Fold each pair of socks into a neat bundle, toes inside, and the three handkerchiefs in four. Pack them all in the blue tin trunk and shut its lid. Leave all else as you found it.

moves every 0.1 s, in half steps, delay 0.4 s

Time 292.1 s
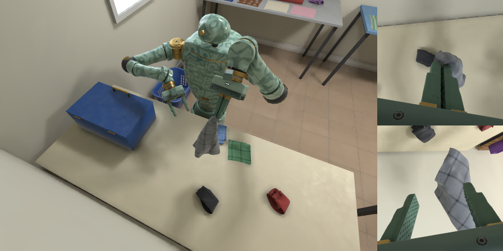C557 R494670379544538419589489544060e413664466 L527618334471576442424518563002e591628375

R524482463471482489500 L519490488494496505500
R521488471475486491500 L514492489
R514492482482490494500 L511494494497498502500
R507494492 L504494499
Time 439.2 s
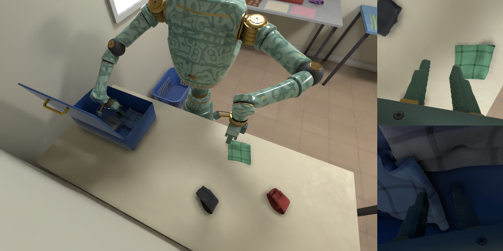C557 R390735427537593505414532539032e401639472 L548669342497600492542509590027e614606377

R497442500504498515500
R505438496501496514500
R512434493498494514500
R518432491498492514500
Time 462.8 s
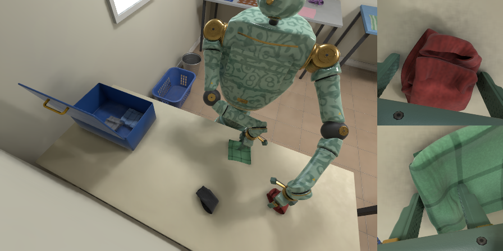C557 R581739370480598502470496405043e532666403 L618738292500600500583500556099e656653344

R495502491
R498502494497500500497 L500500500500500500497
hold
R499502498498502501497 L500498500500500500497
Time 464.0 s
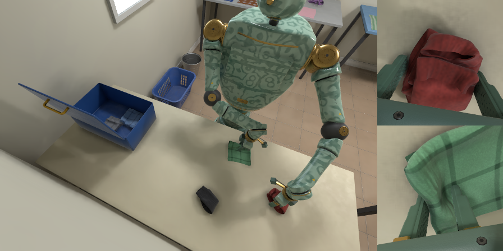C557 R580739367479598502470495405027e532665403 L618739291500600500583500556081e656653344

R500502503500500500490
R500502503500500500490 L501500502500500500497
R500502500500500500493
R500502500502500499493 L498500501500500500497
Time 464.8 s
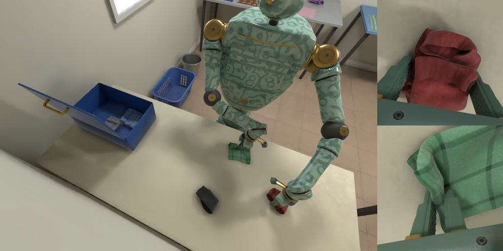C557 R580739367479598501470494405011e532665403 L618739291500600500583500556069e656653344

R498502501
L500500500500500500497
hold
L501498502500500500497
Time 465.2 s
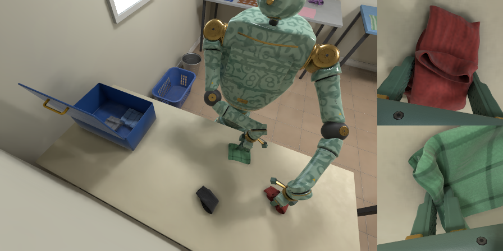C557 R580739367479598502469495405011e532665402 L618738291500600500583500556063e656653344

hold
L500500500500500500497
L500500500
L498500501500500500497
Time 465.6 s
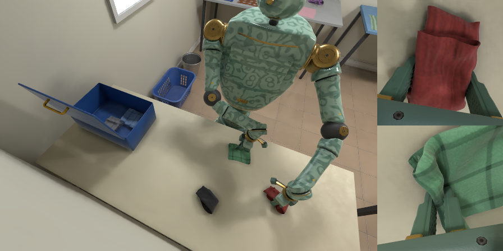C557 R580739367479598501470495405011e532665403 L618739291500600500583500556058e656653344

hold
L500500500500500500497
hold
L500498500500500500497
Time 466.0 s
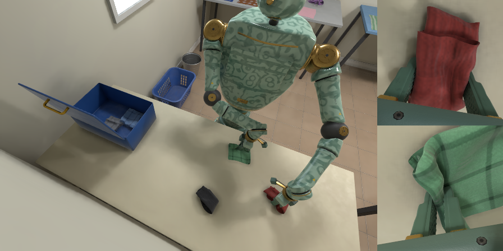C557 R580739367479598501470495405011e532665402 L618739291500600500583500556052e656653344

hold
L500498500500500500497
L500500500
hold
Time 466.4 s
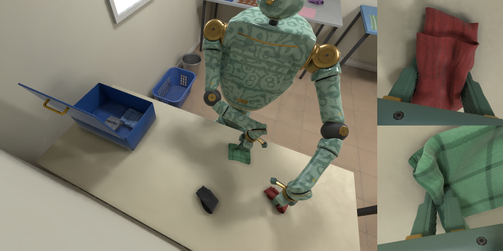C557 R580739367479598501470495405011e532665402 L618739291500600500583500556046e656653344

hold
hold
hold
hold
hold
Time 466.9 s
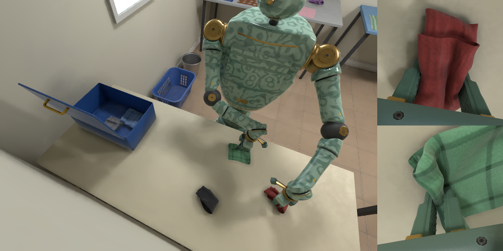C557 R580739367479598501470495405011e532665402 L618739291500600500583500556043e656653344

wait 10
R500500500496500501510
R500500500490500503509
R502500499490500503500
R504500499492500503500
R508500497492500503500
R511502494493500501500
hold
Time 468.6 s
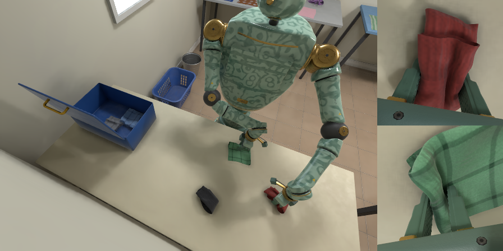C557 R580739367477597496470489405020e532665403 L618739291500600500583500556043e656653344

R506502498497502500500
hold
hold
hold
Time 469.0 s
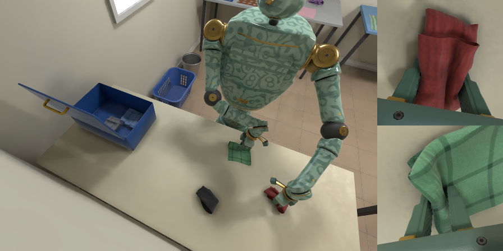C557 R581739366476597493470485406020e533665403 L618738291500600500583500556043e656653344

R502504496499500498480
hold
hold
hold
hold
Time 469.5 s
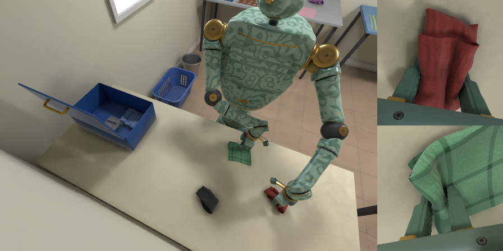C557 R581739366476597492470485406008e533665403 L618738291500600500583500556043e656653344

hold
hold
hold
hold
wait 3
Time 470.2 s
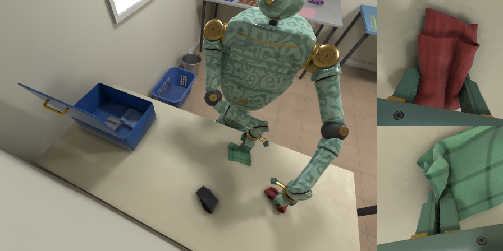C557 R581739366476597492470484406003e533665403 L618739291500600500583500556043e656653344

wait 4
R497498500 L500494500500500500492
R497494500503500500500 L500488500
R498488497504500499500 L500482500
R499482496504500499500 L500480503
R498478494504500499500 L500478500
R497476492504500499500 L500476500
R495476491504500499500 L500476500
R497474490504500499500 L498476501500500500503
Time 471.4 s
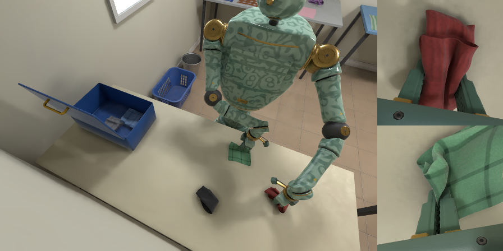C557 R581738365476597493470486406003e533665402 L618737291500600500583500556036e657652344

R496472488504500499500 L500474500
R496472488504500499500 L501474502
R495478491504500499500 L500480500
R497484492 L500486500
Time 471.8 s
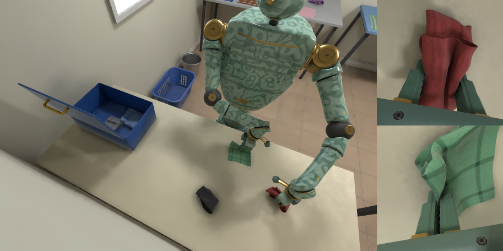C557 R580733364477597496470489405003e532663401 L618732291500600500583500556036e660650343

R498492497502500499500 L500492500
L498496501500500500497
hold
hold
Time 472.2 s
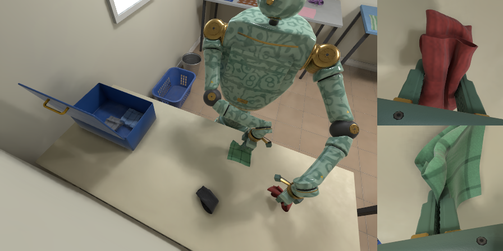C557 R579727361478598500470493405003e531660398 L618727291500600500583500556038e662648343

L501500502
hold
hold
hold
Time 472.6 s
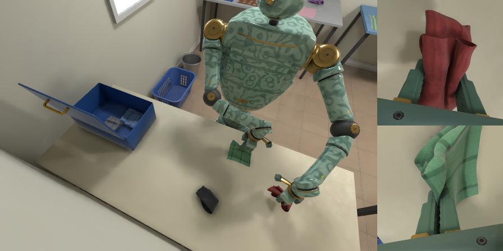C557 R579726361478598500470493405003e531660398 L617726291500600500583500556036e662648343

L500498500500500500503
hold
R501500502
L500500500500500500497
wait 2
L500498503
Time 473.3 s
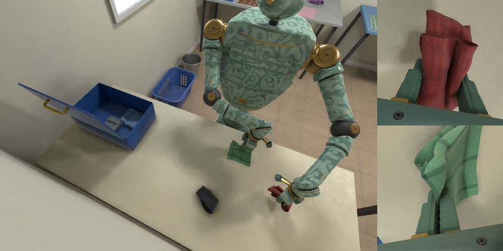C557 R579727361478598500470493405003e531660398 L618726291500600500583500556039e662648343

hold
hold
L500500500500500500503
hold
L500498500498500501497
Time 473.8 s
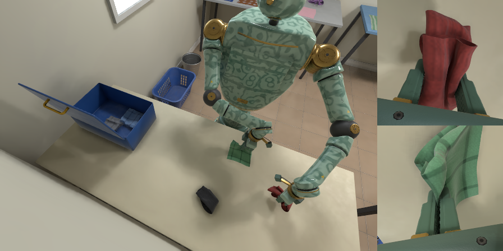C557 R579727361478598500470493405003e531660398 L618726291500600500583500556036e662648343

hold
R501498502
hold
hold
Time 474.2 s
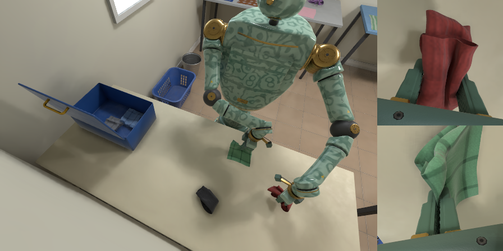C557 R579727361478598500470493405003e531660398 L618726291500600500583500556039e662648343

hold
R499492496 L500492503500498500497
R497484490502500499500 L501484504500494500500
R494472482504500499500 L499474506500492500500e513482495
R491466479504500499500 L499468508502490499500
